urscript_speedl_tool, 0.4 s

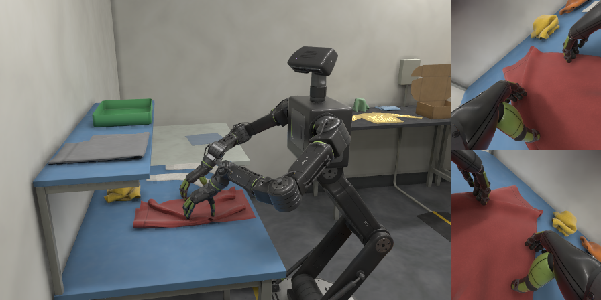R -140 736 1574, 0 100 -7, -95 -2 -32, 78, tips 15 0 125, 21 93 125, 4 92 125, -13 94 122, -27 91 108. L -108 722 1390, -4 100 8, 100 3 1, 78, tips 15 0 125, 21 -93 125, 4 -93 125, -13 -94 122, -28 -94 107. Base. Camera 1574, 0 31 95, 100 1 0

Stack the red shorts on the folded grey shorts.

speedl(in_tool([-0.001, 0.001, 0.002, 0.02, -0.01, 0.00]), a=5) # right
rq_move(43) # right
set_thumb([-0.003, 0.000, 0.001]) # right
set_index([0.000, 0.000, 0.000]) # right
set_middle([0.000, 0.002, 0.003]) # right
set_ring([0.000, 0.000, 0.000]) # right
set_little([0.000, 0.000, 0.000]) # right
speedl(in_tool([-0.002, 0.002, 0.010, 0.00, 0.00, 0.00]), a=5) # left
rq_move(47) # left
set_thumb([0.000, 0.000, 0.000]) # left
set_index([0.000, 0.000, 0.000]) # left
set_middle([0.000, 0.000, 0.000]) # left
set_ring([0.000, 0.000, 0.000]) # left
set_little([0.000, 0.000, 0.000]) # left
set_base([0.000, 0.000, 0.000])
